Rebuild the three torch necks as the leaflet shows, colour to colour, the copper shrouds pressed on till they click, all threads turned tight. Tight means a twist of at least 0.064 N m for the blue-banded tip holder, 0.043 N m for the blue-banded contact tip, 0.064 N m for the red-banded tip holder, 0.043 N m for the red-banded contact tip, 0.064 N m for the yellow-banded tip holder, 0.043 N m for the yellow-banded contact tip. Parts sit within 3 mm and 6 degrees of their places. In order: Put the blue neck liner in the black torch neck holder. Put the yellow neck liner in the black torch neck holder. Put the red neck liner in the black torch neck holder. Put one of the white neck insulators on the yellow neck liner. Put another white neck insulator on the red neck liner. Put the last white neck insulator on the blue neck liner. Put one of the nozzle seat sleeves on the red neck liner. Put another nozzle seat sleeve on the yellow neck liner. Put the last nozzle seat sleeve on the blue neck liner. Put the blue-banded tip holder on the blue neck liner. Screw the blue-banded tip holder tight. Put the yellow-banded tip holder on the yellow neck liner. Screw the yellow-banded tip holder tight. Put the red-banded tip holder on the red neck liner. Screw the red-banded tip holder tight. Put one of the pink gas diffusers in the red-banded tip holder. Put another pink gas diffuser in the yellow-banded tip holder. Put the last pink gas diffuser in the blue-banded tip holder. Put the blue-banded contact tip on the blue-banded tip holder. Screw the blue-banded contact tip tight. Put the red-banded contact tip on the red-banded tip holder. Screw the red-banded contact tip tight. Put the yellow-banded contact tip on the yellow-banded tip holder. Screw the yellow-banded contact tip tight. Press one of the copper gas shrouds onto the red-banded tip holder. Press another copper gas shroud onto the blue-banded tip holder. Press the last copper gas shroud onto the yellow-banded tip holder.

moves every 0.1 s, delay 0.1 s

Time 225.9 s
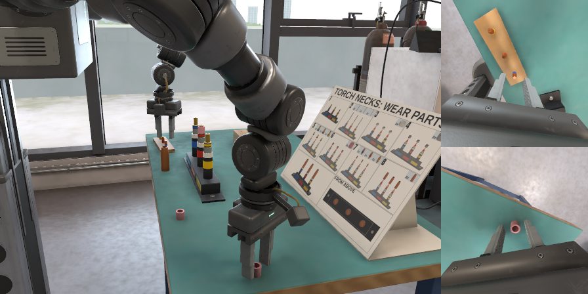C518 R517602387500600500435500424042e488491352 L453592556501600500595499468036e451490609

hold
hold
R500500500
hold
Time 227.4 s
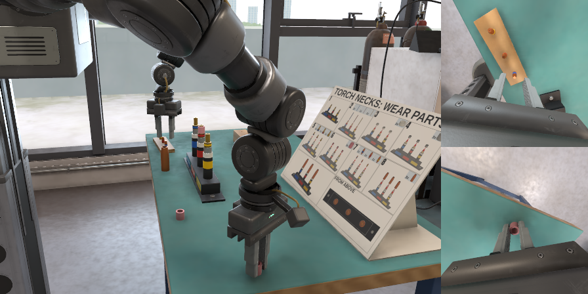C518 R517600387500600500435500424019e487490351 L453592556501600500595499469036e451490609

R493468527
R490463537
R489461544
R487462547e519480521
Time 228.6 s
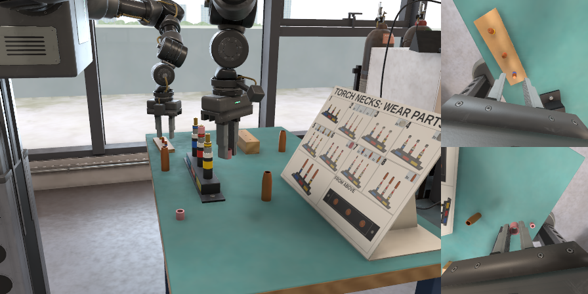C518 R503562437500600500435500424019e507466385 L453592556501600500595499469036e451490609

R484485556e511482560
R484489557e507480564
R484494555e504487561
R486499550e501496554
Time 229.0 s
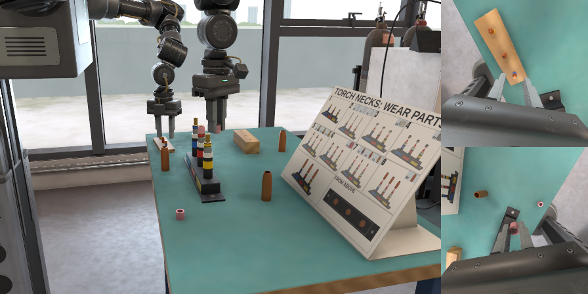C518 R497556459500600499435500424019e510460410 L453592556501600500595499468036e451490609

R489505540
R493511527
R496514514
R498514505
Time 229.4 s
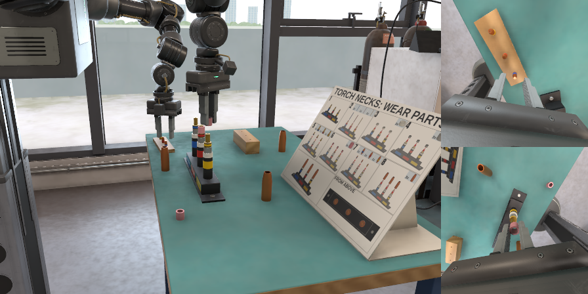C518 R493558474500600500435500424019e511463423 L452592557501600500595499469036e451490609

R499510501
hold
hold
hold
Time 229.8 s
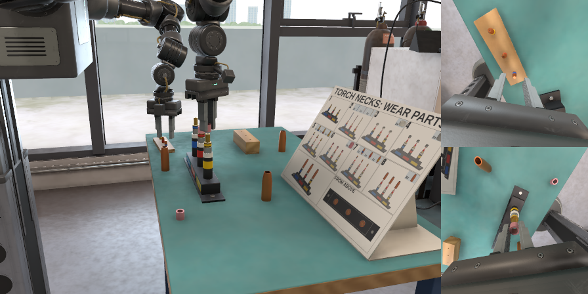C518 R492562475500600500435500424019e511465424 L453592556501600500595499468036e451490609

hold
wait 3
R501502499
R501504498500499500500
R501505498500492500500
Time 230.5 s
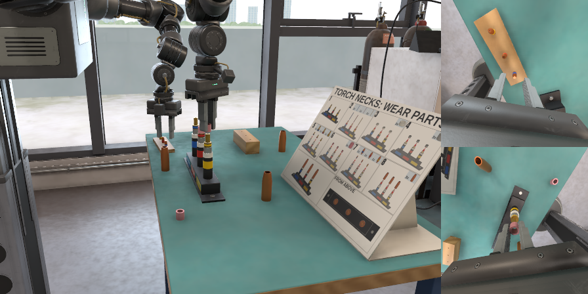C518 R493562474500600500435500424019e511465423 L452592556501600500595499469036e451490609

R501504499500485500500
R501503500500481500500
R500502501500480500500
R499502501500479500500
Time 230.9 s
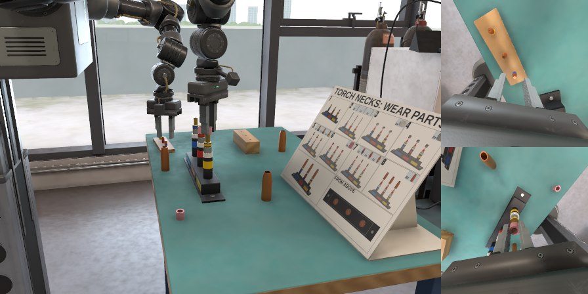C518 R493563474500600500454500411019e511466423 L452592556501600500595499469036e451490609

R498503500500479500500
R499503499500479500500
R499503499500481500500e499497503
R500503499500487500500
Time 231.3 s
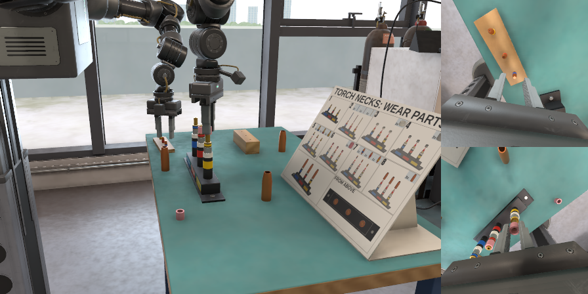C518 R493563474500600500480500402019e511465424 L452592556501600500595499469036e451490609

R500503499
hold
hold
hold
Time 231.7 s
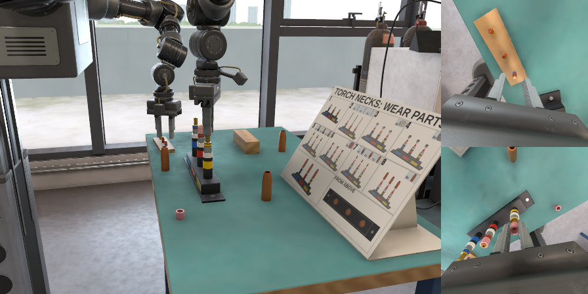C518 R493564474500600500485500401019e511465424 L452592556501600500595499469036e451490609

R500504500
R500508500
R500510499
R500509499
R500507499
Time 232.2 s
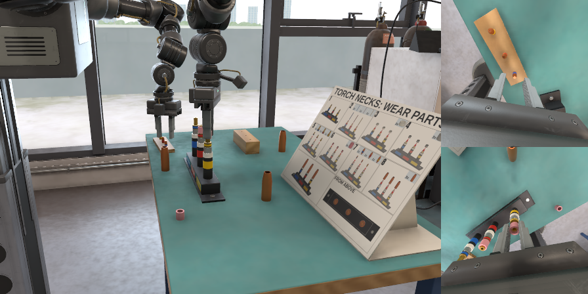C518 R493567474500600500485500401019e511467425 L453592556501600500595499469036e451490609

R500505500
R500503500
hold
hold
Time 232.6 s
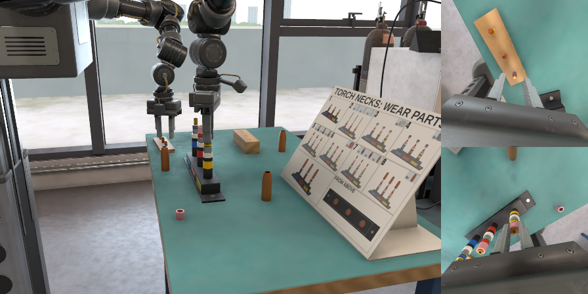C518 R493569474500600500485500401019e511469425 L452592556501600500595499469036e451490609

R500500500499500500523
hold
R500500500500500500500
R500500500
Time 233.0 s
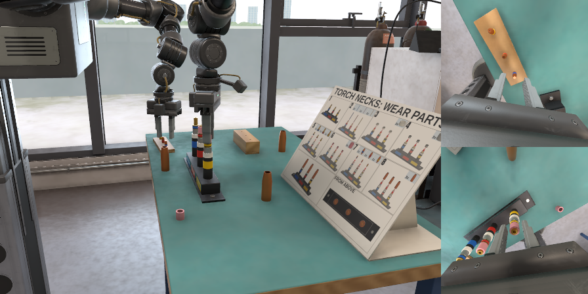C518 R493569474500600499485499401042e511468425 L453592556501600500595499469036e451490609

hold
hold
R500497500
R500492500
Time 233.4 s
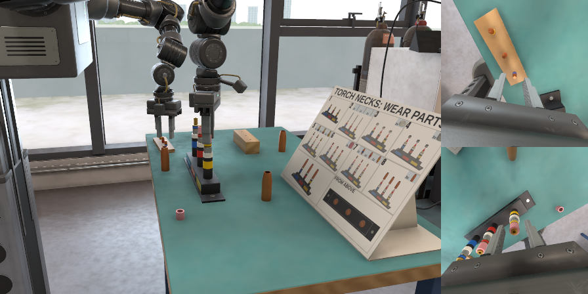C518 R493569474500600500485500401042e511468425 L453592556501600500595499469036e451490609

R500484499
R499477498
R496477491
R492482480
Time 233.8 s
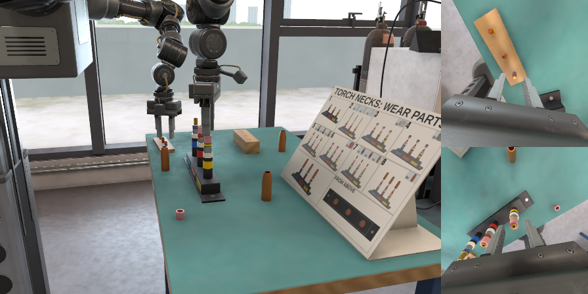C518 R492561473500600500485500401042e511463423 L453592556501600500595499469036e451490609

R488493466
R486506455
R485520451e502515464
R485532455e502527469
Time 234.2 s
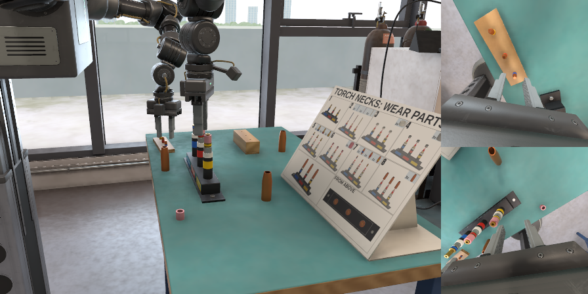C518 R487562458500600500485500401042e511463410 L452592556501600500595499469036e451490609

R485540460e502535472
R485544465
R486545468
R487545471
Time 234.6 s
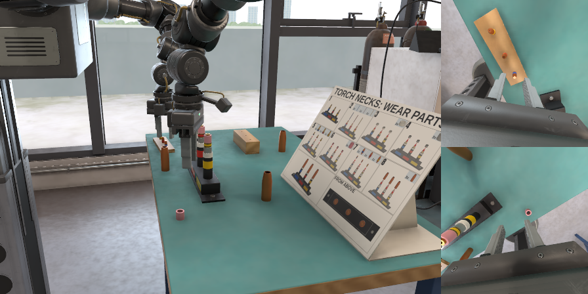C518 R482579443500600500485500401042e511479399 L453592556501600500595499469036e451490609

R490541476
R493535484
R496526491
R498518496
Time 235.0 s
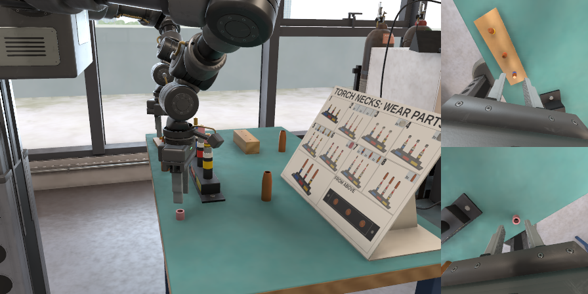C518 R479593436500600500485500401042e509493392 L453592556501600500595499469036e451490609

R499510499
hold
hold
hold
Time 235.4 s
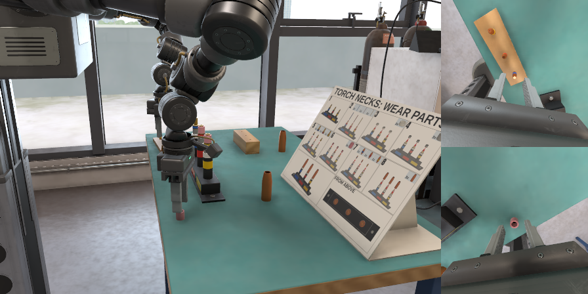C518 R478596436500600500485500401042e508495391 L452592556501600500595499469036e451490609

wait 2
R500506501
R500511501
R500515500e495517496
R500514500e494518494
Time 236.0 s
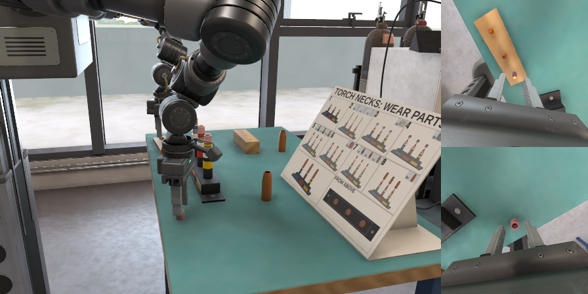C518 R478599436500600500485500401042e508499391 L452592556501600500595499468036e451490609

R500511499
R500507500
hold
hold
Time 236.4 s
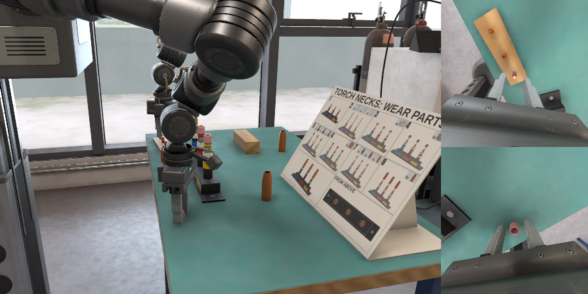C518 R478603436500600500485500401042e506502390 L453592556501600500595499469036e451490609

R500500500
hold
hold
R500500500500500500473
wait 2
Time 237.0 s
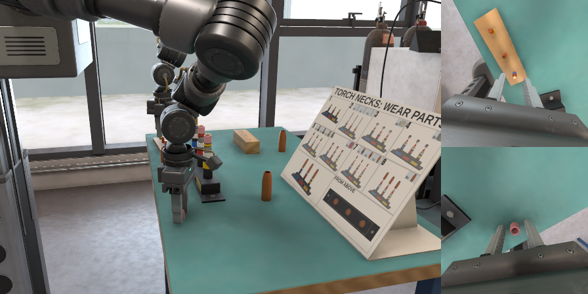C518 R478603436500600500485500401040e506503390 L452592556501600500595499469036e451490609

hold
hold
hold
R500497500
R500492500
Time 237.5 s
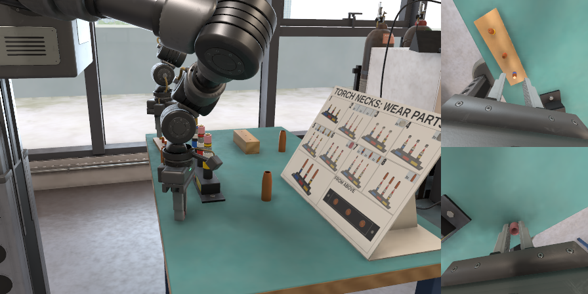C518 R478603436500600500485500401019e506502390 L453592556501600500595499469036e451490609

R500484504500501500500
R500476512500503500500
R500468523500504500500
R501463533500504500500
